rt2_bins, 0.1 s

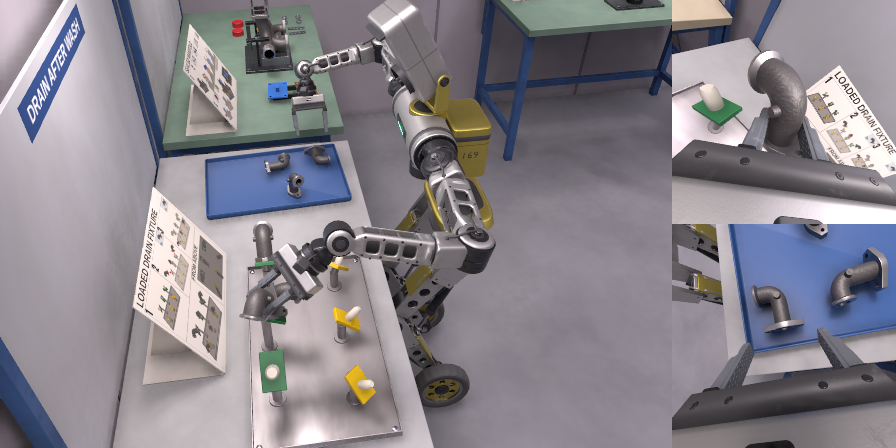R 343 -382 85, -4 50 -86, 100 8 0, 90. L 517 558 259, 82 20 -54, 47 -78 41, 38. Base. Camera 435 1419 1176, -7 -76 -64, -99 11 -3

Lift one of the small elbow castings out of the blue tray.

0 128 128 128 128 128 128 47 127 146 125 125 129 138 189 128 128 128
